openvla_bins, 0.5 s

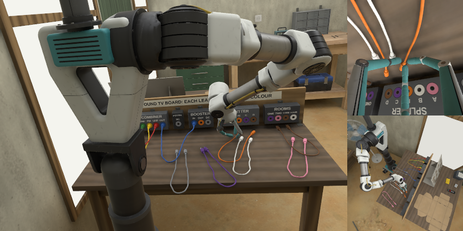R 288 91 1199, 38 60 70, -53 -48 70, 13, tips 0 -17 197, 12 7 196, -8 5 196. Base. Camera 616, -11 -91 -40

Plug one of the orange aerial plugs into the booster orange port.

137 121 137 91 70 117 46 128 121 130 137 133 131 117 135 132 128 128 128
